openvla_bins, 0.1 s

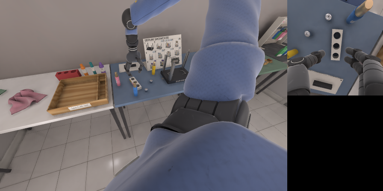R -71 -190 787, 1 67 75, -88 36 -32, 60, tips 0 -42 177, 15 40 178, -15 40 178. Base. Head -47 48. Camera 593, 0 -66 -75

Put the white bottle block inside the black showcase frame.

128 136 136 128 129 128 101 128 128 128 128 128 128 128 128 128 128 128 128 128 128
